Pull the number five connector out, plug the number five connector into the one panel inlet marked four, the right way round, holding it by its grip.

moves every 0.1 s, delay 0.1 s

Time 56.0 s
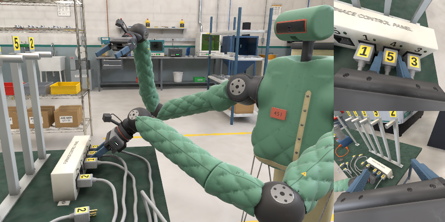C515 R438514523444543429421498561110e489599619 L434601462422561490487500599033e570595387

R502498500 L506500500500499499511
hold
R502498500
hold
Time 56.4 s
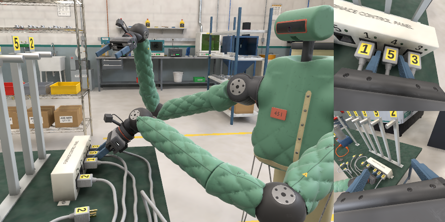C515 R438514523444543429421498561110e489599619 L436601462422562489486500599044e571596387

L501498501
R501499500 L506495501
L512490501
L520483502
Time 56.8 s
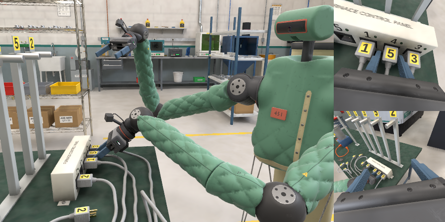C515 R438515523444543429421498561110e489599619 L437600463422562489486500599044e571595387

L526476504
L531469505
L534465505
L532465504
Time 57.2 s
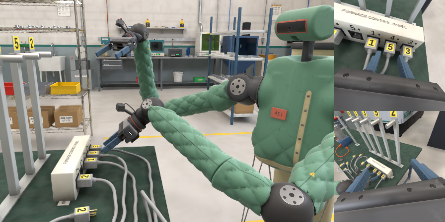C515 R438514523444543429421498561110e489599619 L447590464422562489486500599044e572593383

L529467504
L523473503
L516481502
L509489501
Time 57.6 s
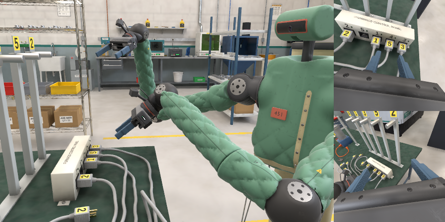C515 R438514523444543429421498561110e489599619 L458579465422562489486500599044e574589379

hold
hold
hold
hold
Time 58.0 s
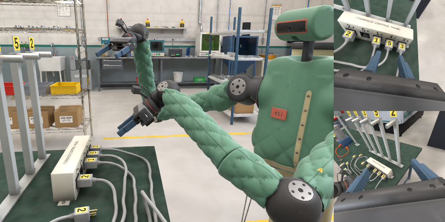C515 R438515523444543429421498561110e489599619 L459577466422562489486500599044e574588379

hold
hold
hold
hold
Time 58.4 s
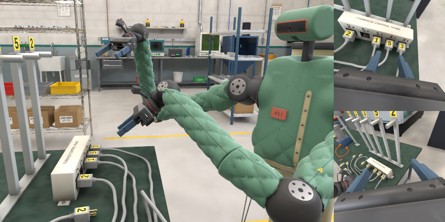C515 R438514523444543429421498561110e489599619 L459577466422562489486500599044e574588379

done
